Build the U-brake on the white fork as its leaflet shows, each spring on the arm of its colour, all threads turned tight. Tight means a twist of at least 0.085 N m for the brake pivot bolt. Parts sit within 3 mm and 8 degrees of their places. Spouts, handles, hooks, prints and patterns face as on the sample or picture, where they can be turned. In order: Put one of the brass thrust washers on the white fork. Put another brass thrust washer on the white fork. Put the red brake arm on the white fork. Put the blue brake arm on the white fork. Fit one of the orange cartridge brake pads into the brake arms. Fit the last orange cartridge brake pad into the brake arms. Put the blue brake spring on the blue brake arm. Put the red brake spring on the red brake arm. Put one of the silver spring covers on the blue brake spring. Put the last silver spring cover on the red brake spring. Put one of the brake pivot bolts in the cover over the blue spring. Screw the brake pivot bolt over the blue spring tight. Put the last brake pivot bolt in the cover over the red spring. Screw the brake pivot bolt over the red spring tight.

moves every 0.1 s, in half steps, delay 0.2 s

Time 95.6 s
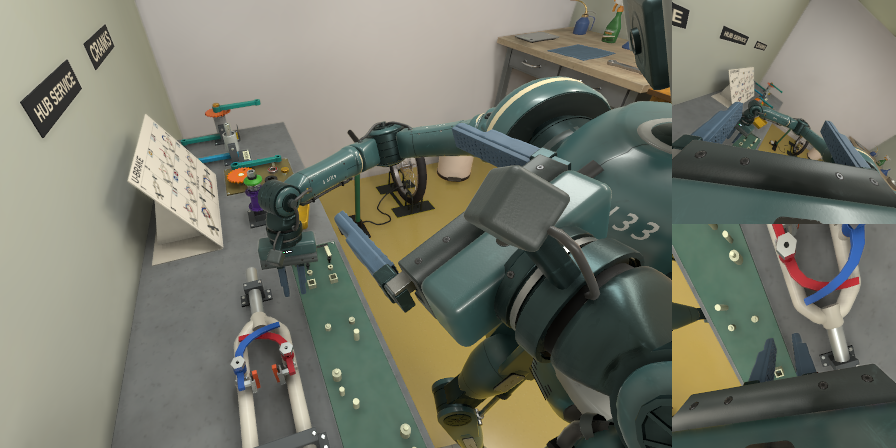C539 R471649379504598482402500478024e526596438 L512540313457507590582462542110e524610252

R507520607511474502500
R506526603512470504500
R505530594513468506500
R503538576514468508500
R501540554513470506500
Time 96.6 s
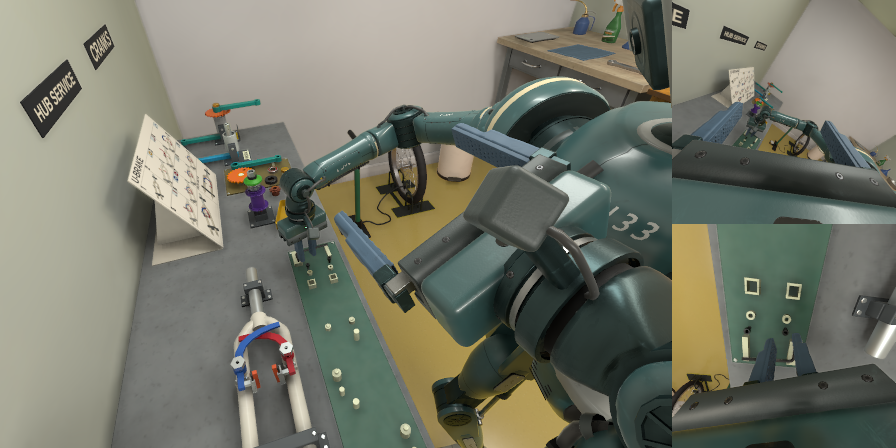C539 R473663414500600500420500440024e538593450 L512540313457507590582462542110e524610252

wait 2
R500500500
R500502500
R500510500
R499518498
R501524497
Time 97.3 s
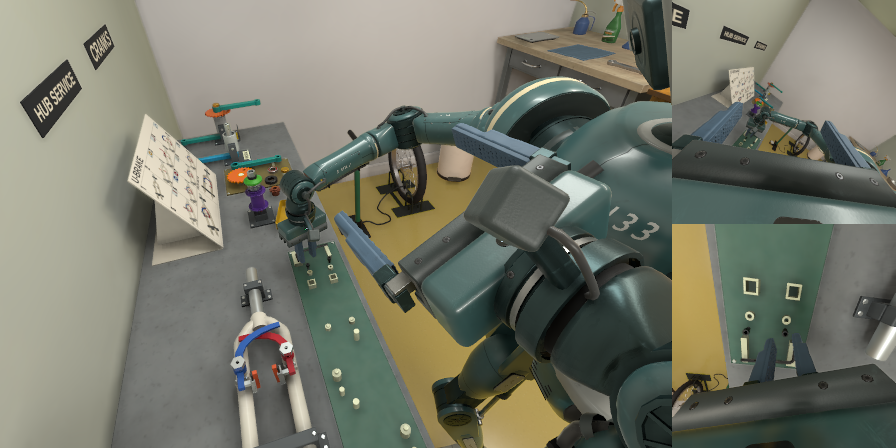C539 R473664414500600500420500440024e538594450 L512540313457507590582462542110e524610252

R502526499
R500522500
R498514501
hold
R500504500
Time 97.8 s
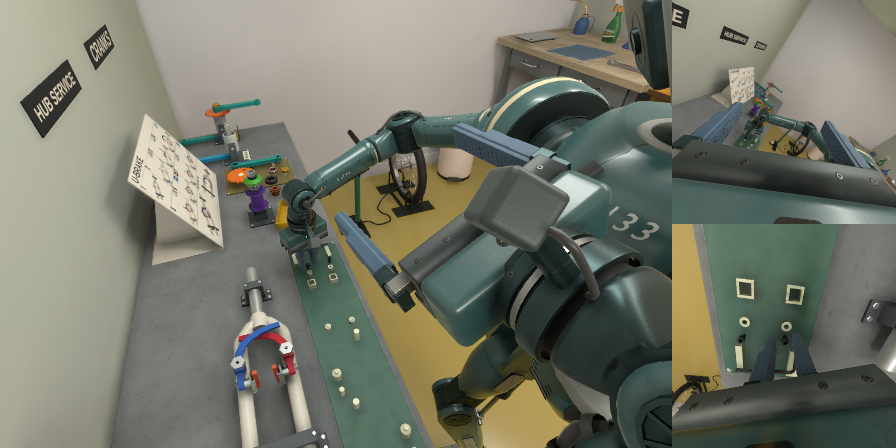C539 R473669413500600500420500440024e537596448 L512540313457507590582462542110e524610252

R500502500500500500477
hold
hold
hold
hold
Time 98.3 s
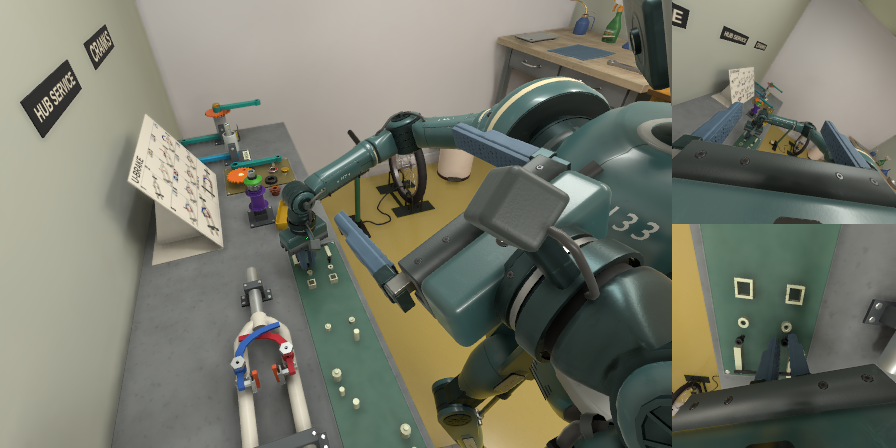C539 R473670413500600500420500440009e537596448 L512540313457507590582462542110e524610252

hold
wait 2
R502488499500496500500
R500476496500490500500
R495464484500480500500
R487460468500470500500
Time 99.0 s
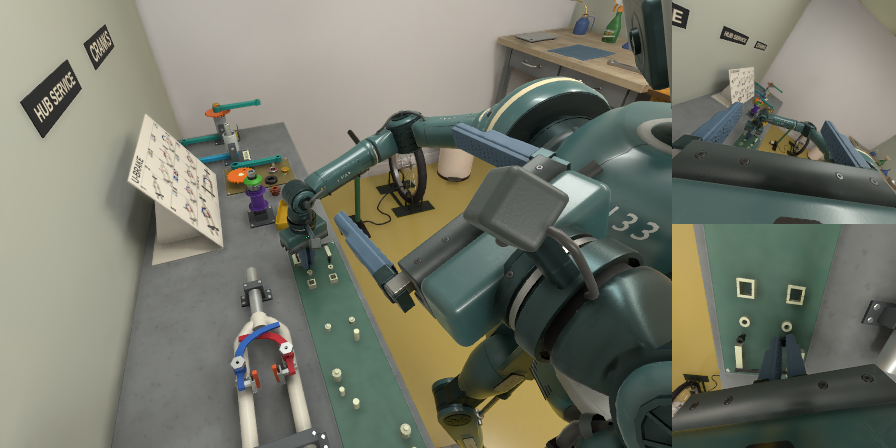C539 R473667413500600500422500437009e538595449 L512540313457507590582462542110e524610252

R481460448499464498500
R476462432499462498500
R471464417500462500500
R466464406500464500500
R464466399500466500500
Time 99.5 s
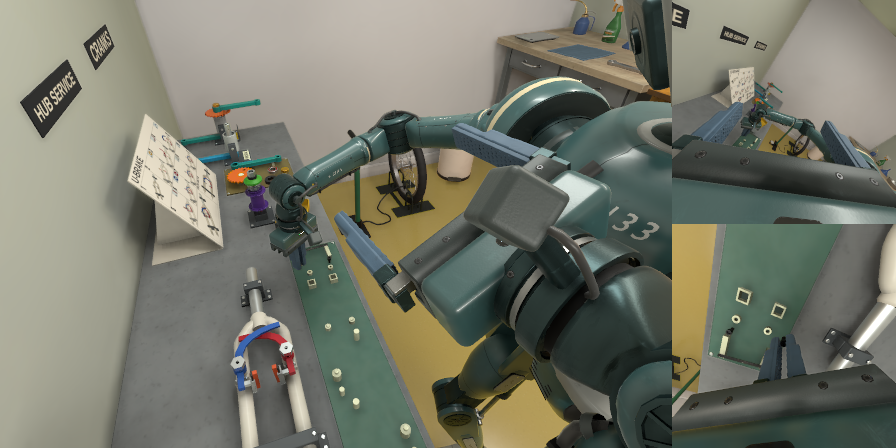C539 R468657399500600500445500416009e529594442 L512540313457507590582462542110e524610252

R463470398500466500500
R463474398500468500500
R463476398501468502500
R465478397501468502500
R463480398500468500500
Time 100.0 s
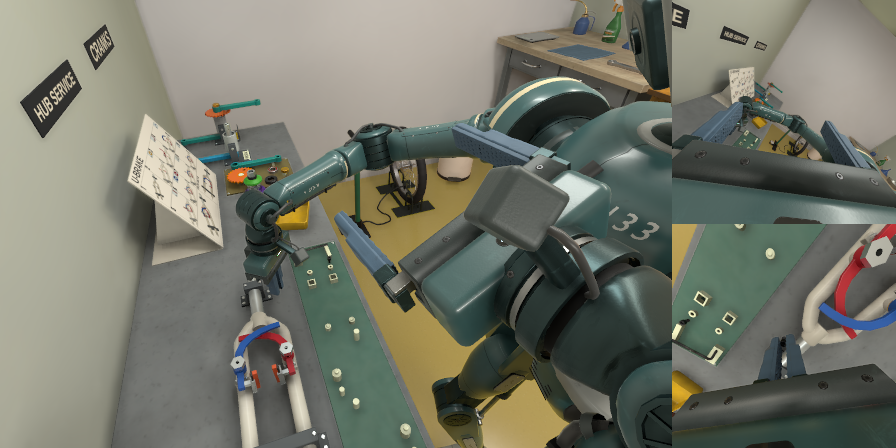C539 R458649372500600500474500404009e514593423 L512540313457507590582462542110e524610252

R464480399500466500500
R464482402498464501500
R467488412498464501500
R473492425501464502500
R480496442501464502500
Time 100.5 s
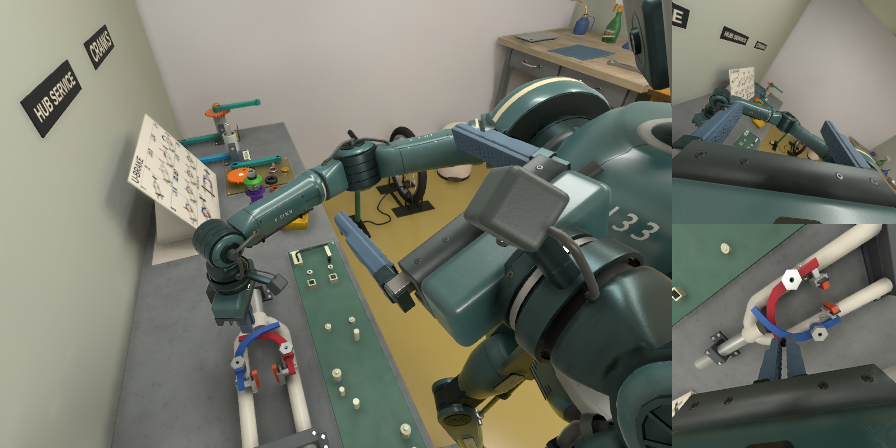C539 R450645345501600500505500400009e505588396 L512540313457507590582462542110e524610252

R486500459500464500500
R490508478500474500500
R495512492498484501500
R499510498
R501506502
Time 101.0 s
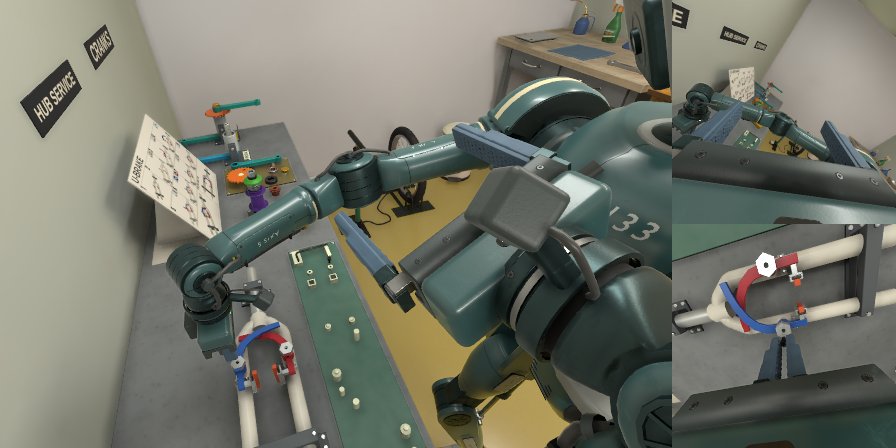C539 R446646336500600500532500405009e504586384 L512540313457507590582462542110e524610252

hold
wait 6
R499498498
hold
hold
hold
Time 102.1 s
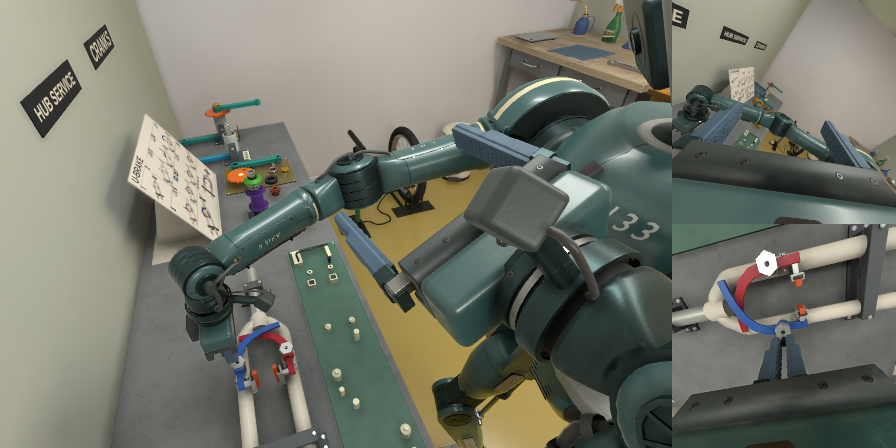C539 R446646336500600499532499405009e504586384 L512540313457507590582462542110e524610252

R503506501
R506512501
R504514502
R501512502
R500512500
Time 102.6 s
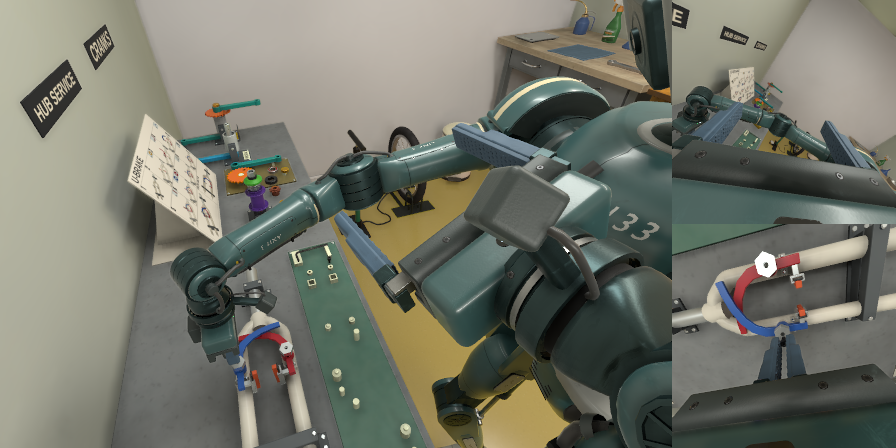C539 R447648336500600499532499405009e505588384 L512540313457507590582462542110e524610252

R500510500
R500508500
R500506500
R500506500
R500508500
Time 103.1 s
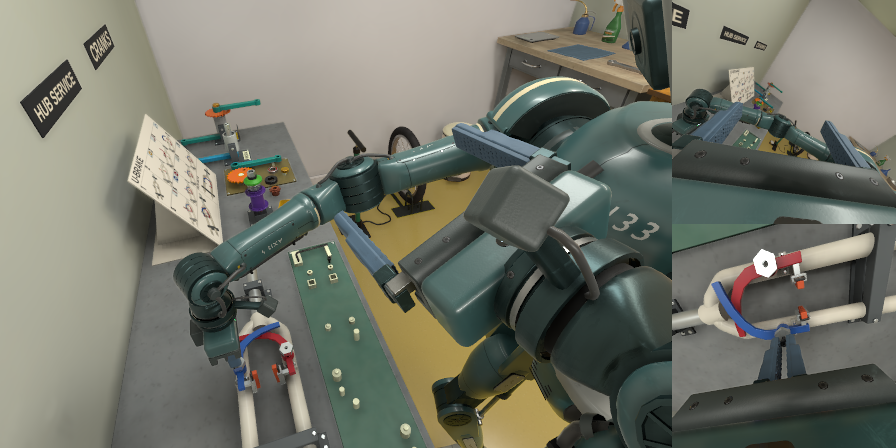C539 R447650336500600499532499405009e505589384 L512540313457507590582462542110e524610252

R500510500
R500512500
R500514500
hold
hold
R500506500
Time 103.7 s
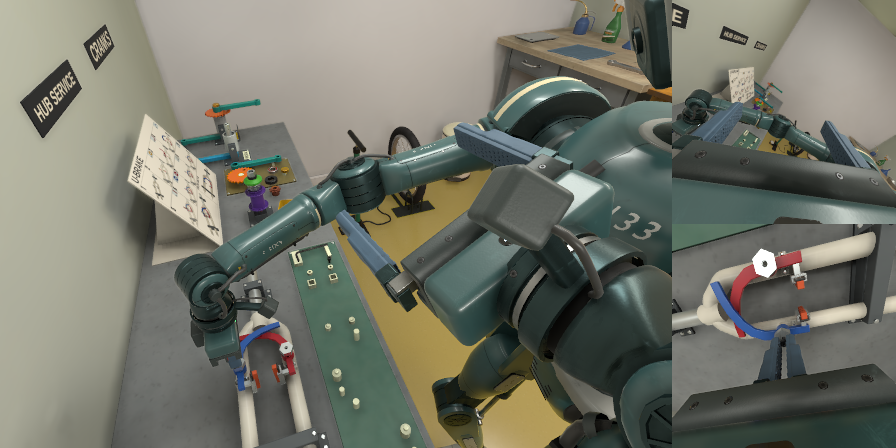C539 R447650336500600499532500405009e505589384 L512540313457507590582462542110e524610252

R500498500
R500488500
R497478499
R497478499
R499486498
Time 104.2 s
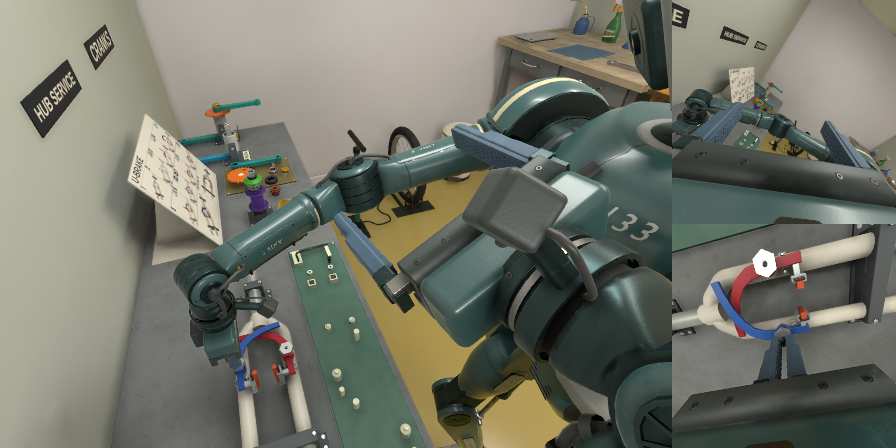C539 R447649336500600499532499405009e504588384 L512540313457507590582462542110e524610252

R499492498
hold
hold
hold
hold
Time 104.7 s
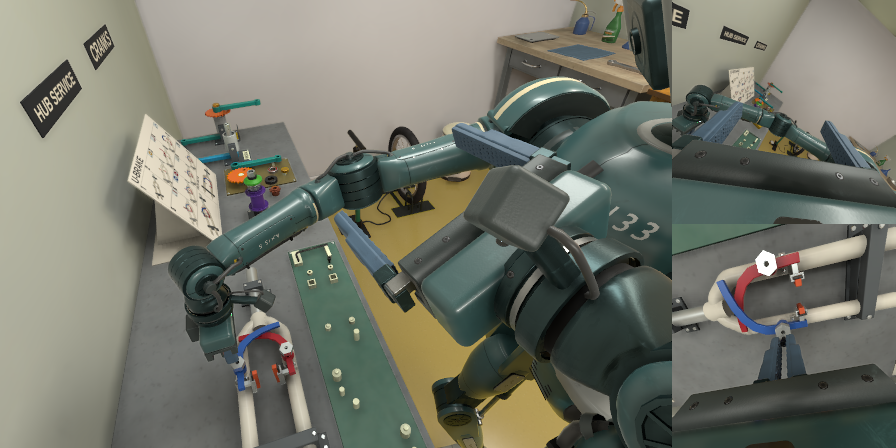C539 R446646336500600499532499405009e504586384 L512540313457507590582462542110e524610252

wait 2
R501506502
R504514502
R504516502
R501512502
R501510502
R500510500
R500508500
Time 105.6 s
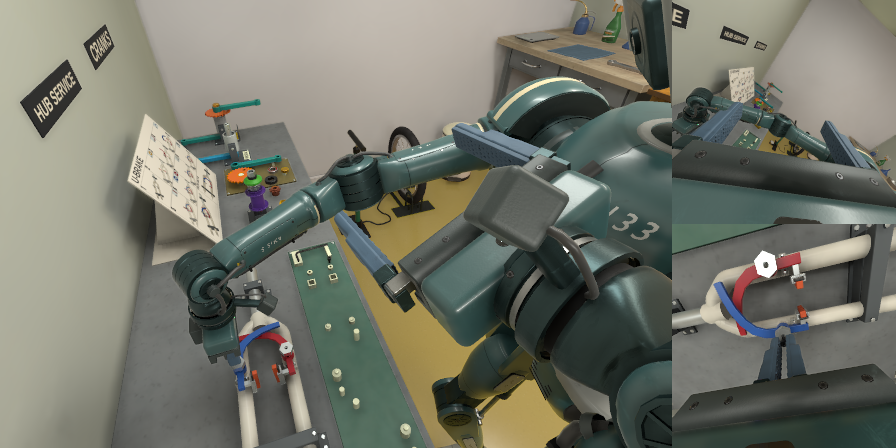C539 R447649336500600499532499405009e505588384 L512540313457507590582462542110e524610252

R500506500
R500506500
R500508500
R500510500
R500508500
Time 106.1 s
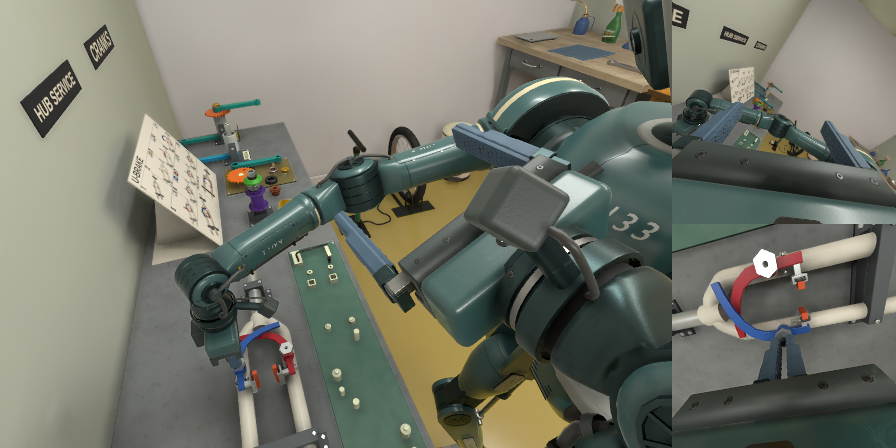C539 R447651336500600499532499405009e505589384 L512540313457507590582462542110e524610252

hold
hold
hold
R500504500500548500500
R500504500500596500500
R500504500500618500500
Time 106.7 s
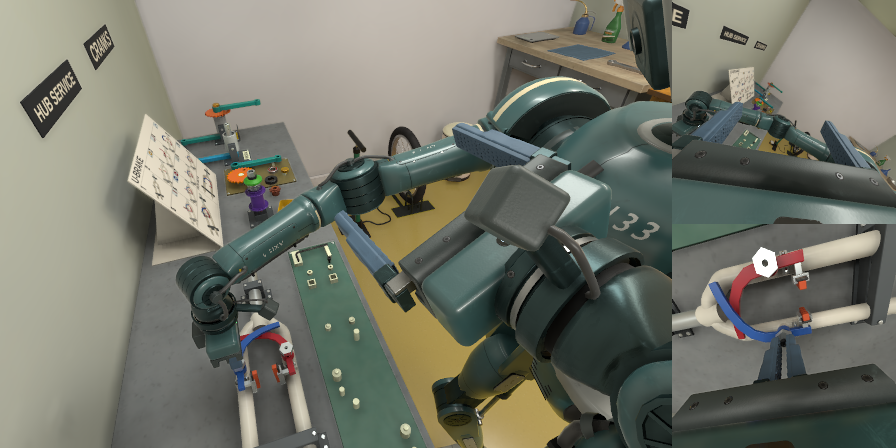C539 R447652336500600500529500404009e505589384 L512540313457507590582462542110e524610252

R498504501500618500500
R498504501498618501500
R499504503498620501500
R499504503498620501500e501512502
R499504503499620503500
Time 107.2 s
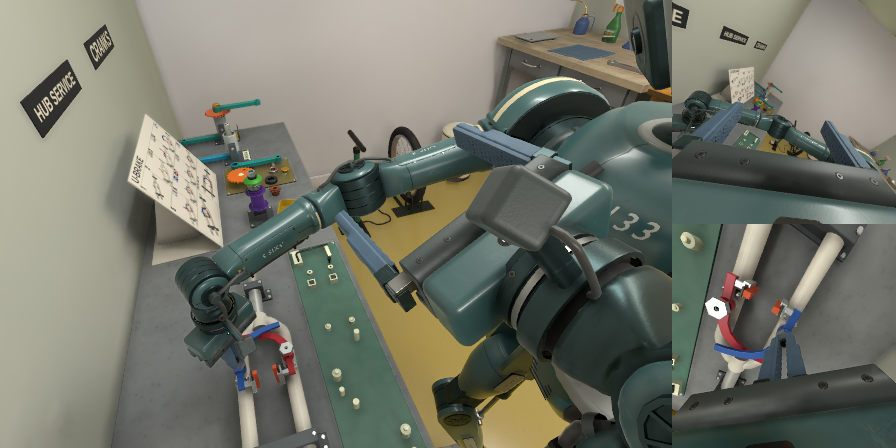C539 R447652336500600500431500427009e505590383 L512540313457507590582462542110e524610252

R499504503499620503500
R499504503498620501500
R500504504500620500500
R500504504500620500500
R502504503500620500500e504514500
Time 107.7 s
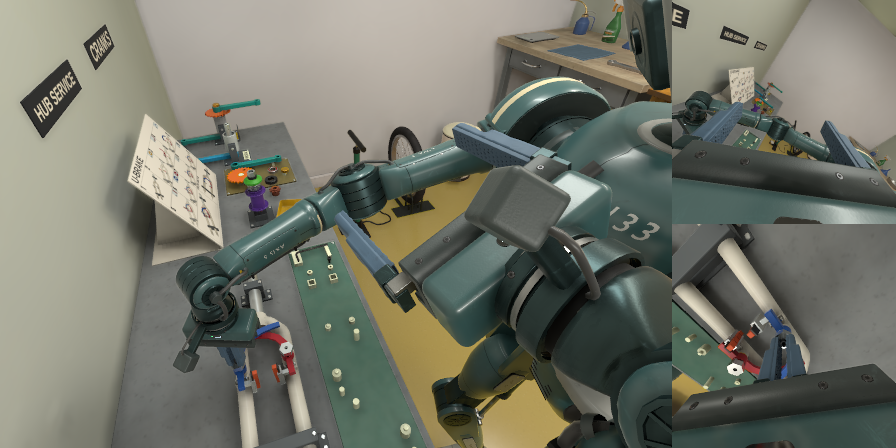C539 R447652336500600500404500527009e506592383 L512540313457507590582462542110e524610252

R502504503501620502500
R502504503501620502500
R502504503500620500500
R504504502500620500500
R504504502500620500500
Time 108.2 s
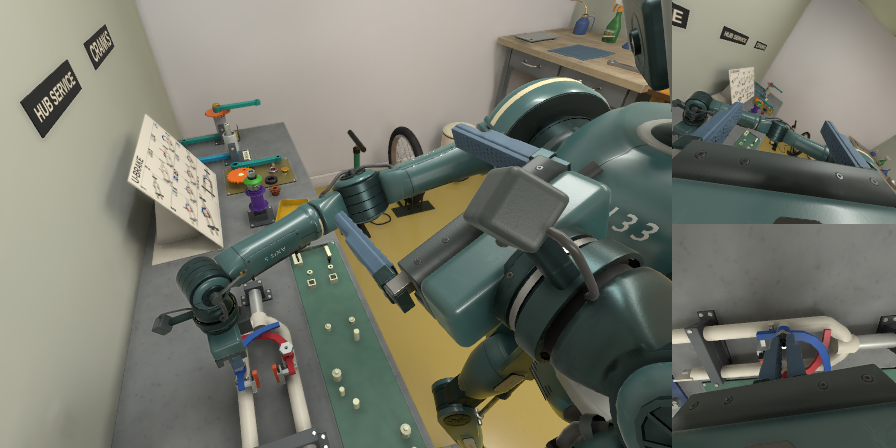C539 R447652336500600500478500598009e506594383 L512540313457507590582462542110e524610252

R504504502500620500500
R504504502500620500500e507516496
R504504502500620500500
R503504501498620501500
R504504500498620501500
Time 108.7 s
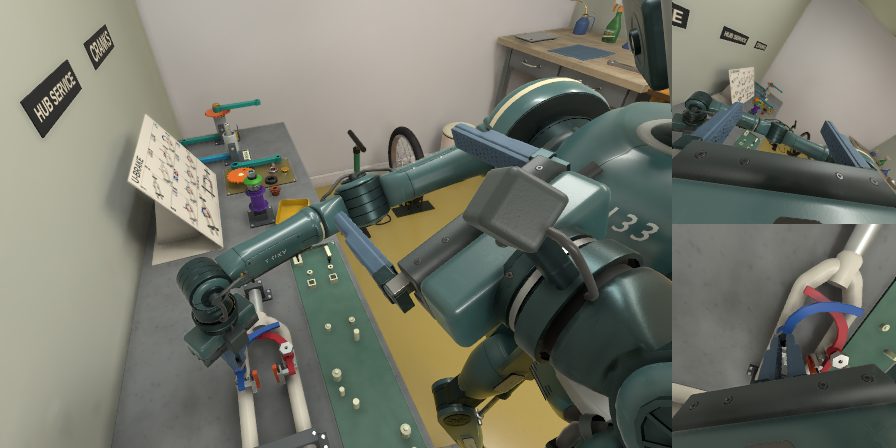C539 R447652336500600500576500565009e507597381 L512540313457507590582462542110e524610252

R504504500500620500500
R504504500499618498500
R504504500499612498500
R504504500500572500500
R504504500500528500500
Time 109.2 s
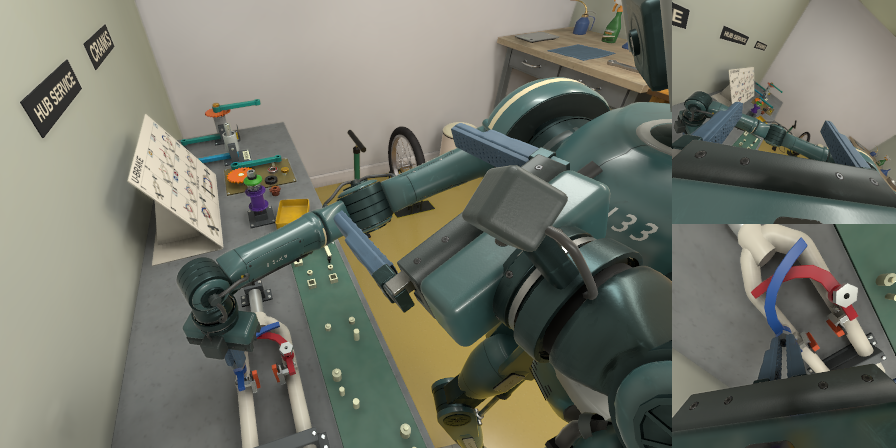C539 R447652336500600500593500464009e508598380 L512540313457507590582462542110e524610252

hold
hold
R500500500500500500500
hold
hold
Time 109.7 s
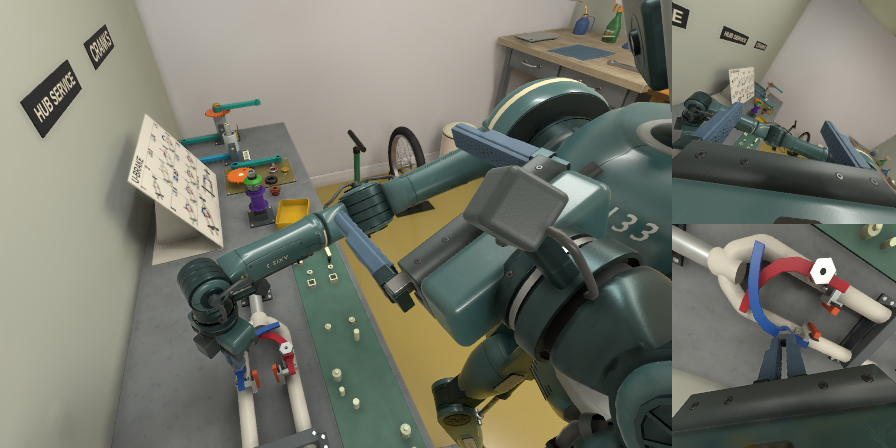C539 R447652336499600500584501445009e508599380 L512540313457507590582462542110e524610252

hold
R500500500500500500510
R500500500500500500507
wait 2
R500500500500498500500
R501498502499462498500
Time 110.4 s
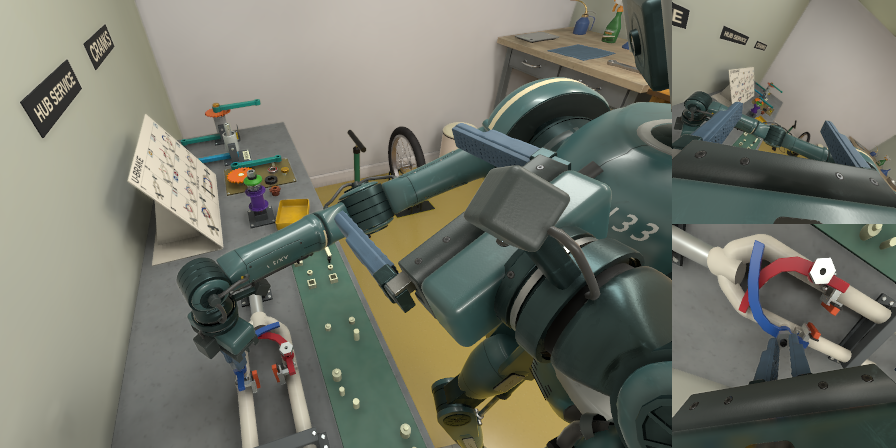C539 R447652336499600500584501445016e508599380 L512540313457507590582462542110e524610252

R504498502501414497500
R502498503502386499500
R500500500500380500500
R500500500499378498500
R500500500502378499500
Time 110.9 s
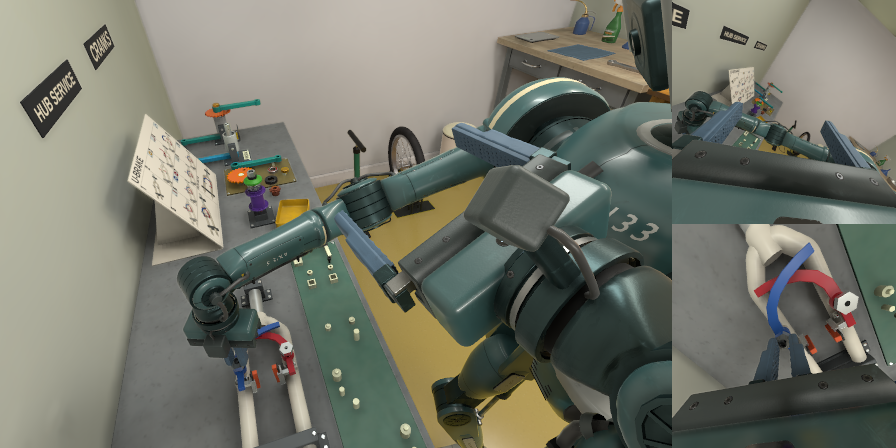C539 R447652336500600500599500516016e508597382 L512540313457507590582462542110e524610252

R500500500502378499500
R500500500502378499500
R498500501499380498500
R500500500499380498500
R500500500502380499500
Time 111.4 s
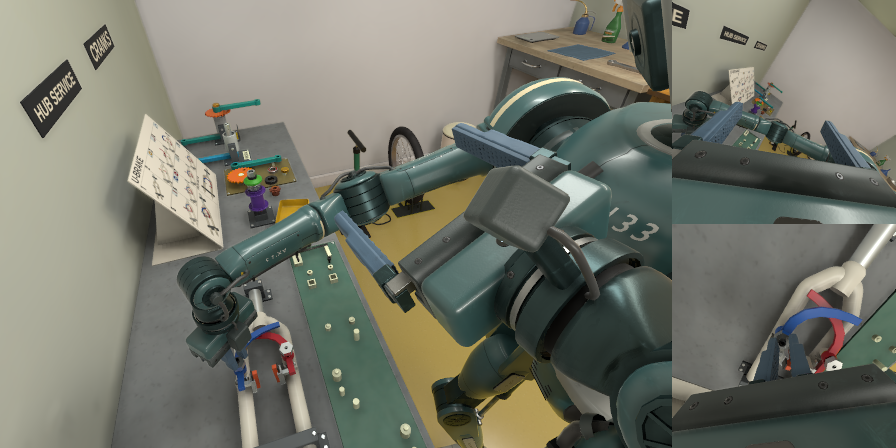C539 R447652336500600500530500596016e506594383 L512540313457507590582462542110e524610252

R500500500502380499500e500498500
R500500500500378500500
R500500500499378498500
R498498501500378500500
R499500498502380499500
